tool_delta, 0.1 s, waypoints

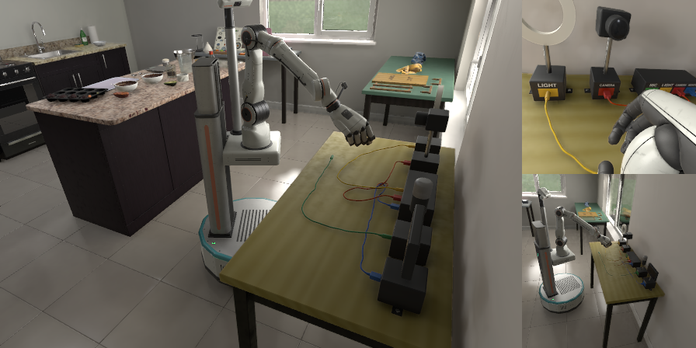R 408 609 1339, 34 91 24, 56 1 -83, 15, tips 24 41 155, 24 93 156, 9 62 105, -14 57 94, -31 55 85. Base. Camera 681, -2 49 87, 100 4 0

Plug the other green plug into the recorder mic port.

R482492494505500488501t500500500i500500500m500500500r500500500l500500500 B500500500
